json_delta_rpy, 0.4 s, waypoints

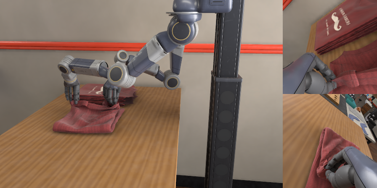R 403 -52 873, 0 0 -100, 23 97 0, 0, tips 15 47 121, 19 59 126, 4 56 125, -13 51 122, -28 53 109. L 607 -52 872, 0 0 -100, -24 97 0, 2, tips 14 -33 125, 21 -50 125, 5 -51 126, -13 -47 122, -28 -49 109. Base. Camera 101 1283 1309, 12 -95 -28, -99 -13 0

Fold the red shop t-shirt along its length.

{"right": {"position": {"x": 0.7, "y": -12.3, "z": -16.9}, "rotation": {"roll": 0.0, "pitch": 0.1, "yaw": -0.5}, "thumb": {"thumb_x": 4.0, "thumb_y": 24.9, "thumb_z": -14.0}, "index": {"index_x": 0.2, "index_y": -21.0, "index_z": -9.1}, "middle": {"middle_x": 1.1, "middle_y": -9.4, "middle_z": -4.8}, "ring": {"ring_x": 0.0, "ring_y": 0.7, "ring_z": -0.1}, "little": {"little_x": -0.1, "little_y": -0.1, "little_z": 0.0}}, "left": {"position": {"x": -0.3, "y": -12.4, "z": -16.9}, "rotation": {"roll": -0.1, "pitch": -0.2, "yaw": 0.0}, "grip": 0.00, "thumb": {"thumb_x": 5.3, "thumb_y": -39.7, "thumb_z": -19.7}, "index": {"index_x": -2.1, "index_y": 22.2, "index_z": -11.1}, "middle": {"middle_x": -0.3, "middle_y": 11.2, "middle_z": -6.0}, "ring": {"ring_x": 0.1, "ring_y": 0.0, "ring_z": -0.3}, "little": {"little_x": 0.1, "little_y": 0.0, "little_z": 0.0}}}
